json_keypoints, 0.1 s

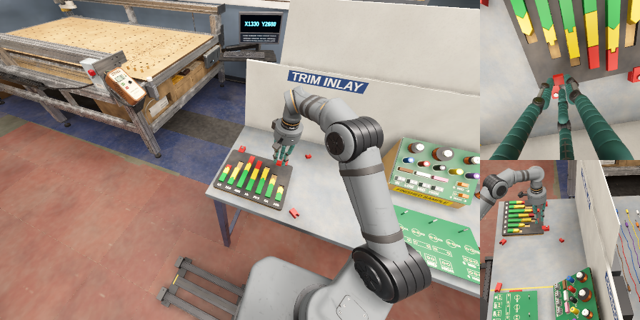R 559 210 58, 0 0 -100, -46 89 0, 27. Base. Camera 12 195 674, 60 23 -77, 35 -94 0
{"arm": {"points": [559.3, 209.2, 178.1, 569.9, 188.9, 58.0, 548.2, 230.3, 58.2]}, "base": [0.0, 0.0, 0.000]}

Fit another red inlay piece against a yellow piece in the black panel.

{"arm": {"points": [545.4, 240.5, 176.5, 555.4, 222.7, 56.2, 534.5, 261.3, 56.8]}, "base": [0.0, 0.1, 0.000]}
